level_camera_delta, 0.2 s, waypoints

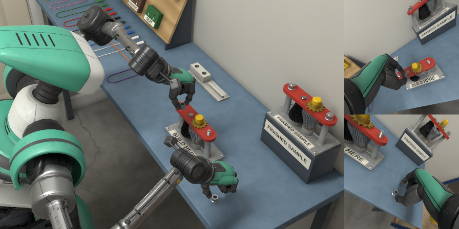R 125 960 754, 3 100 3, 84 -4 54, 19, tips 15 23 124, 15 70 125, 6 44 75, -10 40 66, -22 40 59. L 35 835 965, 5 100 2, -79 5 -61, 5, tips 16 -32 124, 16 -59 125, 6 -45 62, -10 -42 56, -22 -42 51. Base. Camera 1001, 0 67 74, 100 -1 0

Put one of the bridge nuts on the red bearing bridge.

R500500500500500500501t500500500i500500500m500500500r500500499l501499499 L501501553500470501495t500490497i501509497m500500500r500500500l501501501 B500499500
